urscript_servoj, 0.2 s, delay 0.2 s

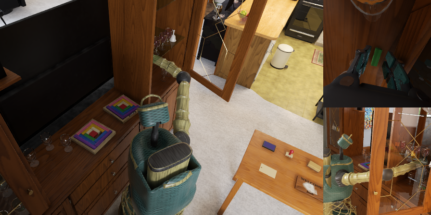R joints 117 35 70 66 -69 -91 -89, 925 -297 980, 7 3 -100, 89 45 7, 42. Torso joints 414. Base. Camera -717 497 2307, 59 -40 -70, -50 -86 8
servoj([2.0391, 0.6172, 1.2239, 1.1482, -1.2081, -1.5970, -1.5510])
rq_move(159)
set_torso([0.414])
set_base([0.000, 0.000, 0.0000])

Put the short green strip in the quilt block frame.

servoj([2.0199, 0.6083, 1.2140, 1.1260, -1.2061, -1.5859, -1.5743])
rq_move(175)
set_base([0.000, 0.000, 0.0002])
